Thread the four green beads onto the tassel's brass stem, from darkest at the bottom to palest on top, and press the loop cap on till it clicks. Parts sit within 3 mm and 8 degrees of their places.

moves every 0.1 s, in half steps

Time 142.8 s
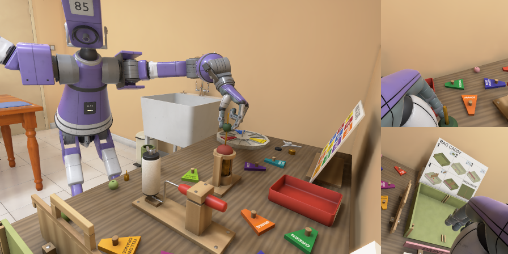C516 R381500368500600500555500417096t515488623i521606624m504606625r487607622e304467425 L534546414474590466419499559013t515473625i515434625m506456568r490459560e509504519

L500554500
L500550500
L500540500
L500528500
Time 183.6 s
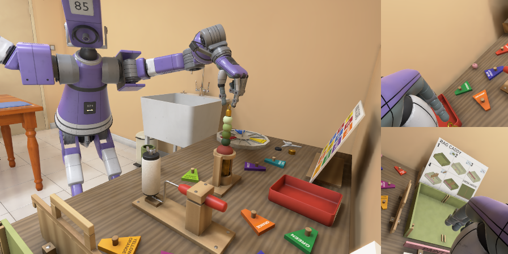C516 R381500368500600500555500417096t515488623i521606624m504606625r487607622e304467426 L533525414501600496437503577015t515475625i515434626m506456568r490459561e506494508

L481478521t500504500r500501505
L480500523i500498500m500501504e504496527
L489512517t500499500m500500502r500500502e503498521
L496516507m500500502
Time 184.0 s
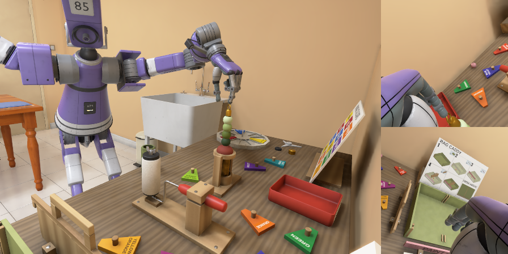C516 R381500369500600500555500417096t515488623i521606624m504606625r487607622e304467426 L530524418501600496437504577019t515477625i515429626m506457573r490460565e506493512

L500518500
L500522500
hold
L502518501
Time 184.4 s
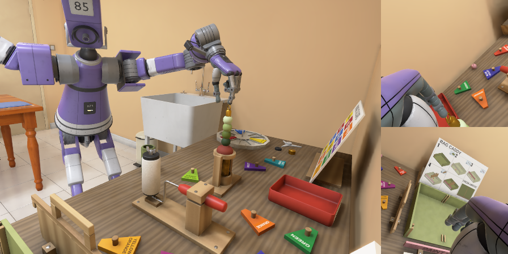C516 R381500369500600500555500417096t515488623i521606624m504606625r487607622e304467426 L530525418502600495437505577018t515477625i515429625m506457574r490460566e507494513

L503504499
L505492496
L514492483
L522498471
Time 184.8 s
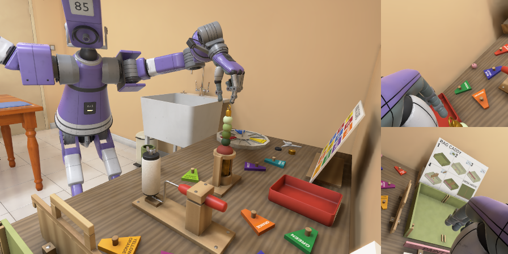C516 R381500368500600500555500417096t515488623i521606624m504606625r487607622e304467426 L532523416501600497437503577018t515477625i515429626m506457574r490460566e506493511

L518520476
L511538488
L504542498
L500536500
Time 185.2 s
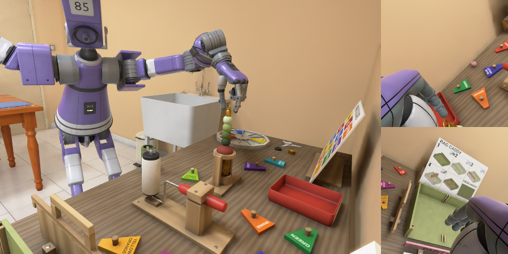C516 R381500368500600500555500417096t515488623i521606624m504606625r487607622e304467426 L534531414501600497437503577018t515477625i515429626m506457574r490460566e506496507

L500520500
hold
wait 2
Lt500494500i500506500
hold
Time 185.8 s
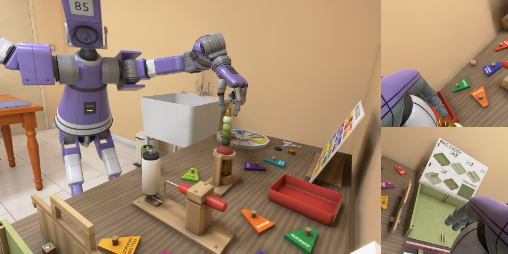C516 R381500368500600500555500417096t515488623i521606624m504606625r487607622e304467426 L534532414501600497437503577017t515475625i515430626m506457574r490460566e507497508

Lt500495500i500506500
Lt500495500i500506500
Lt500496500i501506500
Lt500495500i501507500
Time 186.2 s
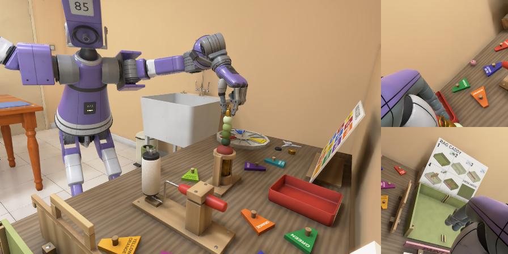C516 R381500368500600500555500417096t515488623i521606624m504606625r487607622e304467426 L534532414501600497437503577006t515469625i515438626m506457574r490460566e507497508

Lt500499500i501507500
Lt500495498i500505498
Lt500490497i501510496m500500498r500500498
Lt501483494i502513494m500500497r500500497
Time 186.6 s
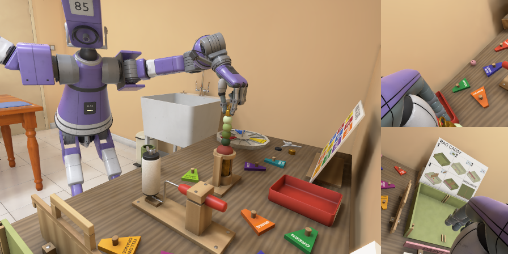C516 R381500368500600500555500417096t515488623i521606624m504606625r487607622e304467426 L534532414501600497437503577004t515468625i516441626m506457573r490460565e507497508

Lt502484495m500500497
L500496500t502484495i502514495m500500497r500500497
L500494500m500500497r500500497
L498492499m500500497
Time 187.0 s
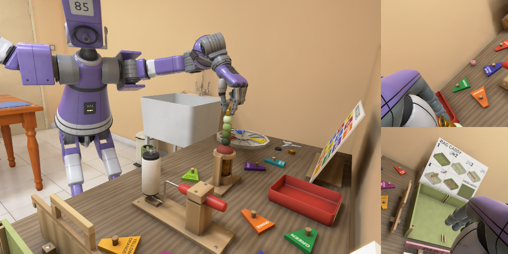C516 R381500368500600500555500417096t515488623i521606624m504606625r487607622e304467426 L534532414501600497437503577003t515467624i516441625m507457569r490460561e507497508

Lm500500497r500500497
hold
Lm500500497r500499497
hold
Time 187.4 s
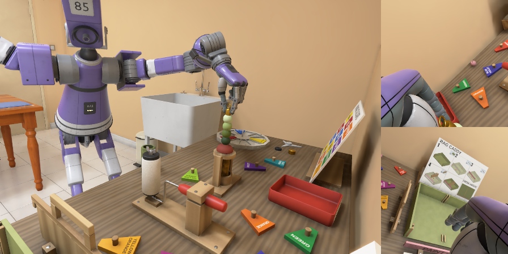C516 R381500368500600500555500417096t515488623i521606624m504606625r487607622e304467426 L534531413501600497437503577003t515467624i516441626m507456566r490459557e506497508

Lm500500497
L500500500m500499498r499499499
L500504500
L500506500
hold
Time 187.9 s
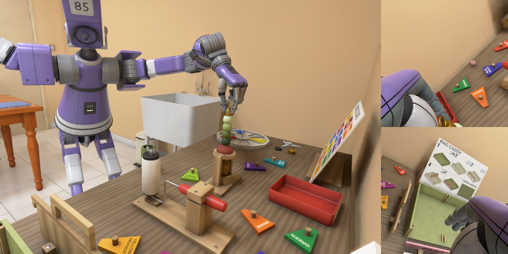C516 R381500368500600500555500417096t515488623i521606624m504606625r487607622e304467426 L534532413501600497437503577004t515467624i516441626m507455563r489458556e507497508

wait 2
L502500501t501493498i501508498
Lt499500500i500501500
L502500501t500501500i500499500
L502498501t500501500i500498500
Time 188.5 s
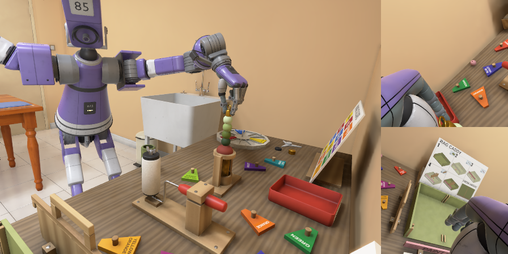C516 R381500368500600500555500417096t515488623i521606624m504606625r487607622e304467426 L534532414501600497437503577006t515469625i515440626m507455563r489458556e507497508

L507486504t500502500e498486503
L511468509t500502500i499497500
L512450518t500508500i499491500m500500502r500501504
L513442528t500513500i499486500m500501507r500501505
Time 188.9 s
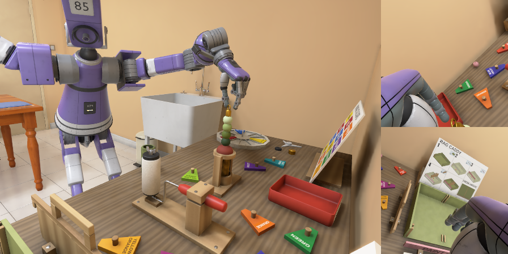C516 R381500368500600500555500417096t515488623i521606624m504606625r487607622e304467426 L536526416501600496437503577011t515472625i515435626m507455564r489458557e506494509

L505448547i500488500m500500505r501501505
L493456568m500500503r501501505
L482466584m499500505r500501505
L477474588
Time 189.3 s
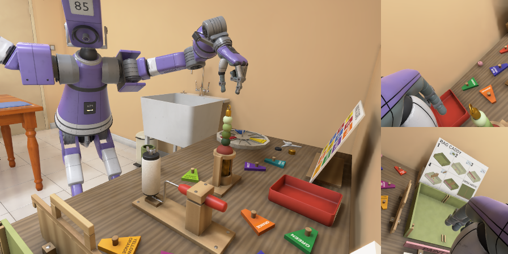C516 R381500368500600500555500417096t515488623i521606624m504606625r487607622e304467426 L535517429501600496437504577028t515483624i515424626m507456570r490460564e507493520

L476480583r500500502e500502577
L478484572m500500502
L483488554
L490492537
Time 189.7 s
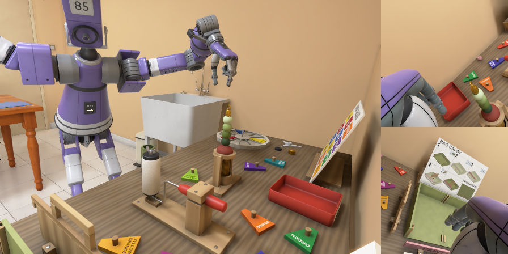C516 R381500369500600500555500417096t515488623i521606624m504606625r487607622e303467426 L530513444501600496437504577028t515483624i515423626m506456574r490460566e507494534

L496496517
hold
hold
L500500500
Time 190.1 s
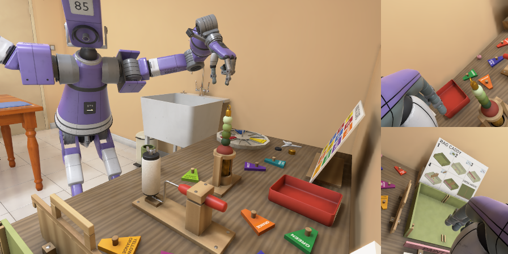C516 R381500368500600500555500417096t515488623i521606624m504606625r487607622e303467426 L530512446501600496437503577028t515483624i515423626m506456574r490460566e507494535

hold
hold
hold
hold
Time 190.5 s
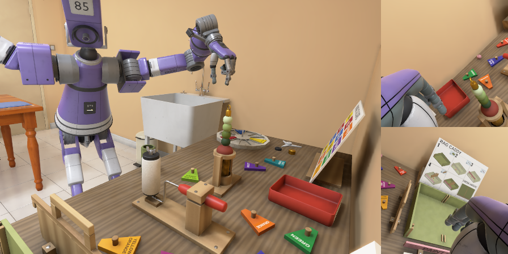C516 R381500368500600500555500417096t515488623i521606624m504606625r487607622e303467426 L530512446501600497437503577028t515483624i515423626m506456574r490460566e507494535

hold
hold
hold
hold
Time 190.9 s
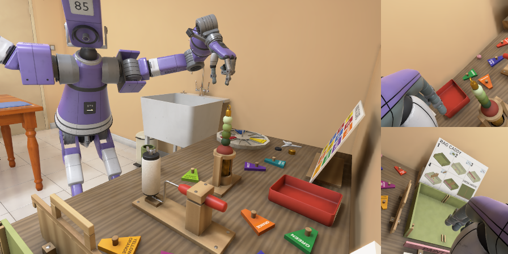C516 R381500368500600500555500417096t515488623i521606624m504606625r487607622e303467426 L530512446501600497437503577028t515483624i515423626m506456574r490460566e507494535

done
